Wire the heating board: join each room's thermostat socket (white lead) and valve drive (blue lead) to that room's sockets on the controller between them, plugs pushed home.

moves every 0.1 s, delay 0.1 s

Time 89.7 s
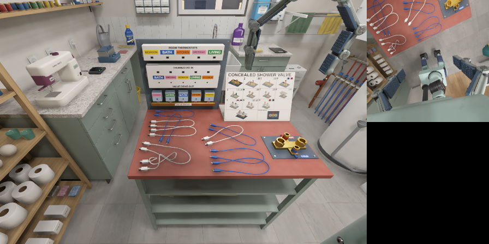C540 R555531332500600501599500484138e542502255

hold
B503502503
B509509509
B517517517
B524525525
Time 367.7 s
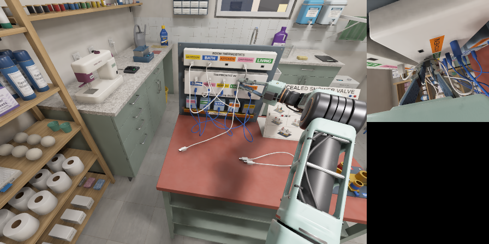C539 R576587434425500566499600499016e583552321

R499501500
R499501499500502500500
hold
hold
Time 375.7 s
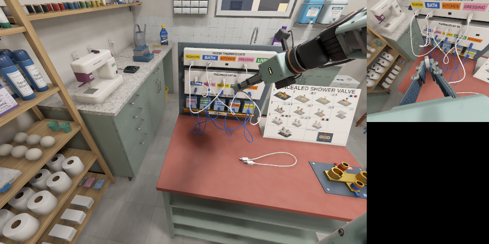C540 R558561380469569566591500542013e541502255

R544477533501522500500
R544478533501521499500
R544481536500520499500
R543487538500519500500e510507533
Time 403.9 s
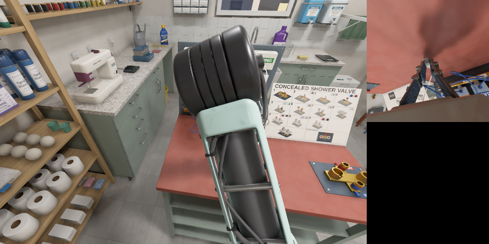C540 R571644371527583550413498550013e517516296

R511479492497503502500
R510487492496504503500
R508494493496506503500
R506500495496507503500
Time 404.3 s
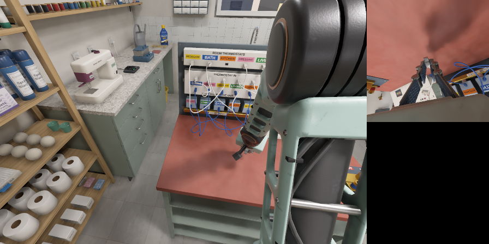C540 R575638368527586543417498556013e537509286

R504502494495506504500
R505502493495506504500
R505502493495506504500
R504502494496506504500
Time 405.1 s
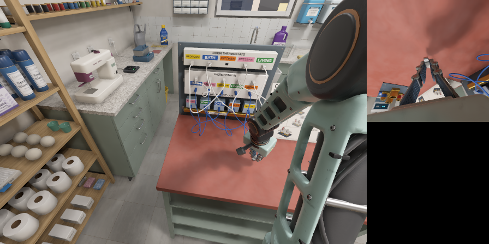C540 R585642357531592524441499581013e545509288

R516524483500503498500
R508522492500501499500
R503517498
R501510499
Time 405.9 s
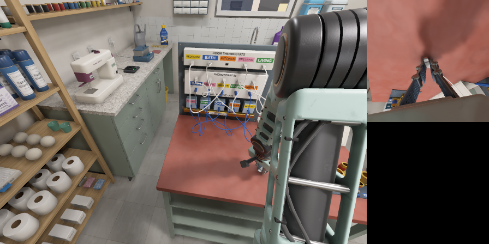C540 R590652353534591524444499583013e541514297

R500504500499500500510
hold
hold
hold
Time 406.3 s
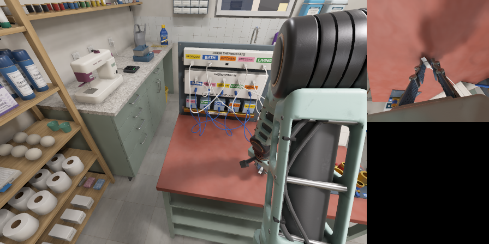C540 R590653353534591524444500583023e541514298

R500500499500500501500
R496488496500500502500
R493475494498500504500
R495476495495501508500
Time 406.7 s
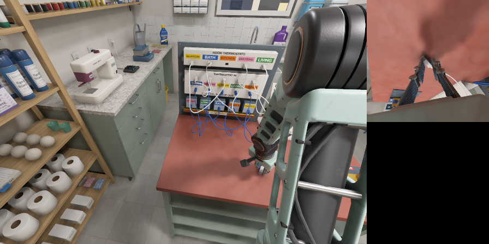C540 R588646351530593522444499583023e546510290

R499485498493500511500
R500489501492500513500
R503490503490500516500
R508493506487500520500
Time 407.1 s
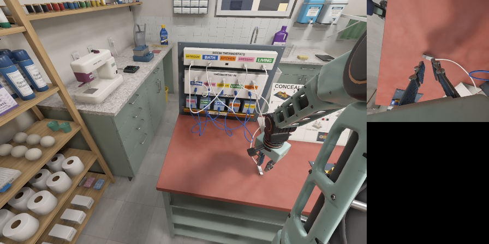C540 R589641352514598510445499583023e559510286

R511494508486500522500
R511494509486500523500
R511493508486500522500
R512494507486501522500
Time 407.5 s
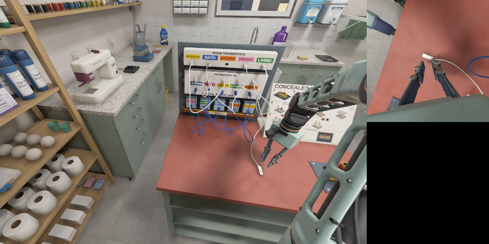C540 R594638355481598489445499584023e577522295

R512497507486501521500
R511501507486500521500
R506509503488500518500
R499518498490501515500
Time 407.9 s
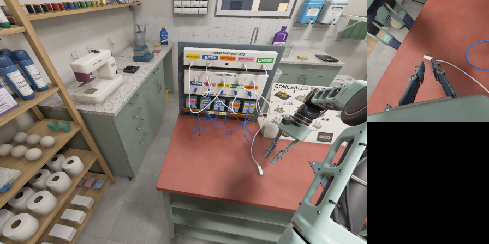C540 R598638357453583471446498584023e592544307

R495516496493500509500
hold
R499501500
hold
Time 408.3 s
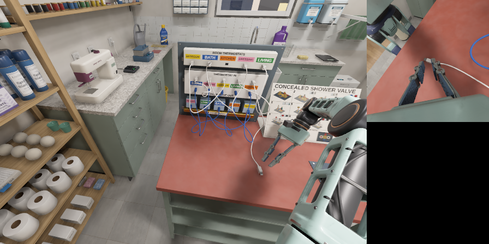C540 R597642357446577466446499584023e596552311

hold
hold
R500488500498492501500
R499478501497483502500
R493482507497476502500
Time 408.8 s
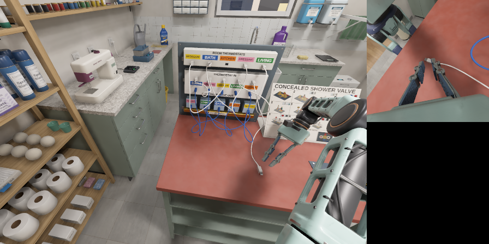C540 R597639357448576461439500580023e593554314

R489492511498471501500
R487502512499469500500
R488508509501471500500e481509517
R492515501502477499500e498503503
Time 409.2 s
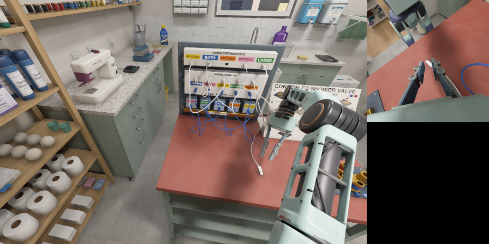C540 R592637361469575441412500547023e584560323

R497520495503484499500e510500494
R500514496503491500500
hold
hold
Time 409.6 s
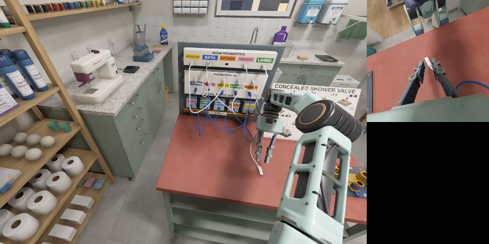C540 R591643360482577439404500527023e587559322

hold
hold
R500509497500502499504
R500517493500504499500
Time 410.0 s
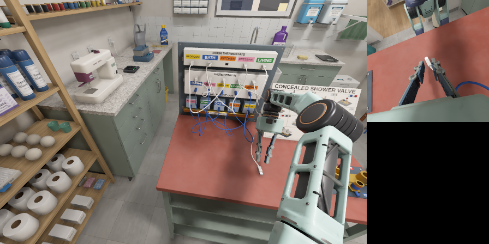C540 R591643360482577439404500528023e587559321

R499519492
R499517494
R498515496
R499513496
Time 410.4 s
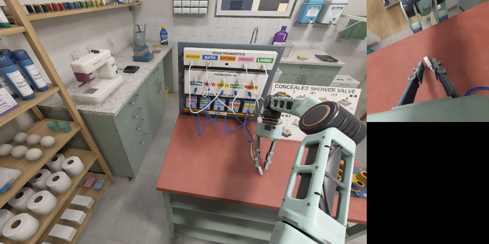C540 R590652357481577440405500531027e589561321

R499508498
hold
hold
R500504499499500500473
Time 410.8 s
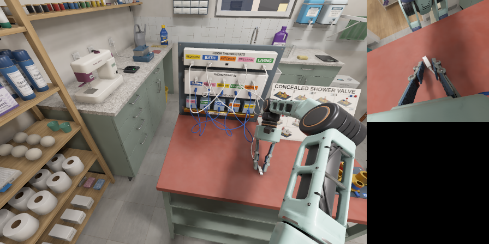C540 R590653357480577440405500531027e589561321

hold
hold
hold
R502504498500500499500
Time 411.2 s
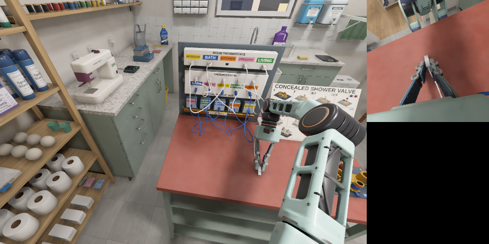C540 R590653357480577439405499531014e590562321

hold
hold
hold
R502501499
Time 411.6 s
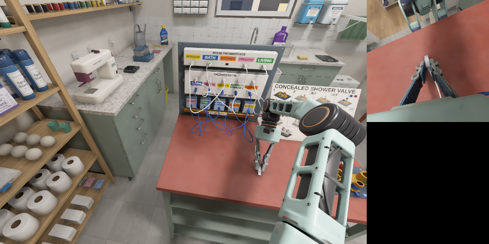C540 R590653357479577440405499531013e590562321

R501486499
R500468500500502500500
R501454502500508501500
R504449503500515501500
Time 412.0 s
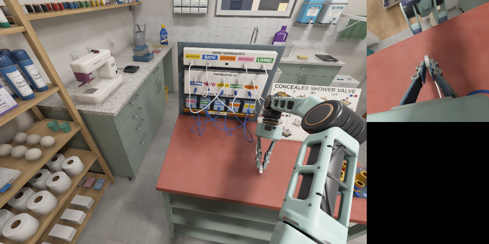C540 R590644357478577440406500534013e589555318

R507449504500521501500
R508450505500524501500
R508453505499526501500
R508455505499528501500
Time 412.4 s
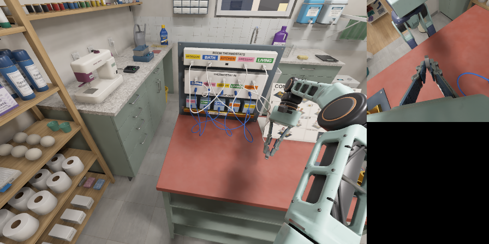C540 R593622359460577451421499562013e592549311

R508456505500530501500
R507457505500531500500
R505459506500530500500
R504459508500531501500
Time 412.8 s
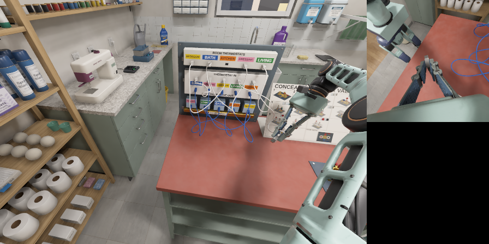C540 R596602361442577473457499590013e595540301

R502459509500531501500
R500461510501532501500
R496462513501532500500
R494462514500532500500
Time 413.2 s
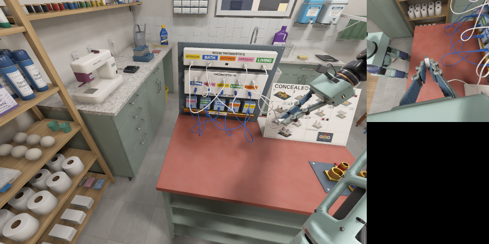C540 R596582366436576508510498600013e591527288

R491464516500532501500
R488466518501532501500
R484468520501532500500
R480471521500531500500
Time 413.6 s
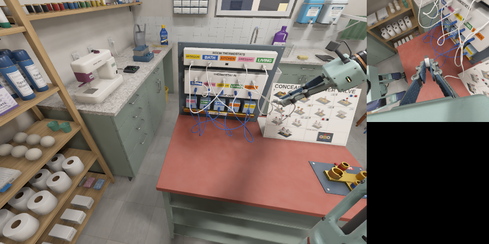C540 R592569373444575534550498586013e577513277

R477475522500530500500
R475479523500530500500
R472482524500530500500
R470484525500530500500
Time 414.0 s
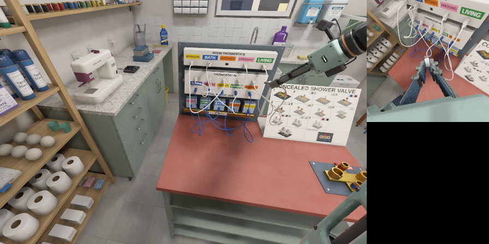C540 R581558383465575556584499554013e557505268

R469487525500528500500
R469488527500528500500
R468488528500527500500
R467487530501525500500
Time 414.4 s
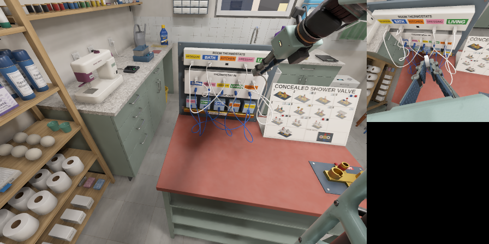C540 R568553394491576565599499515013e547503265

R466488534501522501500
R468491538501519501500
R477503543501512500500
R487516544501505500500
